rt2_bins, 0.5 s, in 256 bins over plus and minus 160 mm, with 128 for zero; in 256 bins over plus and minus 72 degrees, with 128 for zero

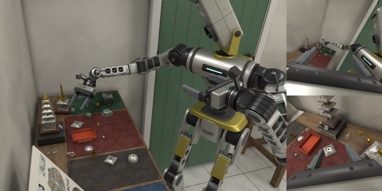R 441 -570 85, 75 16 -64, 20 -98 0, 68. L 420 88 441, -25 -97 -7, -96 24 12, 110. Base. Camera 1077 398 750, -69 -56 -46, -65 75 6

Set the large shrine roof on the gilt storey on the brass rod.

0 132 145 123 128 127 152 97 128 128 128 128 128 128 0 128 128 128
